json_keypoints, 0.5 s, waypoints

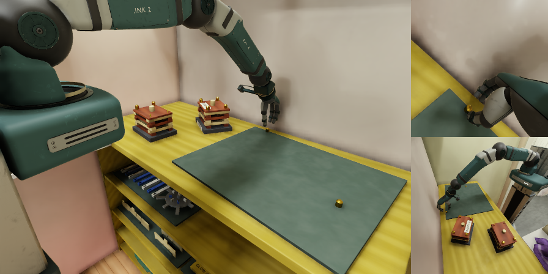R 799 -105 55, 0 0 -100, 99 -16 0, 34, tips 15 23 124, 24 72 125, 6 71 125. Base. Camera -106 -461 424, 72 55 -42, 60 -80 -1
{"arm": {"points": [799.2, -104.8, 174.9, 772.9, -101.1, 54.9, 825.9, -109.4, 55.0], "thumb": [15.0, 22.6, 124.1], "index": [24.1, 71.6, 125.4], "middle": [6.0, 70.8, 125.0]}, "base": [0.0, 0.0, 0.000]}

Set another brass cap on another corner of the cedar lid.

{"arm": {"points": [799.8, -104.0, 146.1, 778.0, -100.9, 26.1, 821.9, -107.8, 26.2], "thumb": [15.0, 26.6, 124.1], "index": [24.1, 66.6, 125.4], "middle": [6.0, 66.8, 125.0]}}
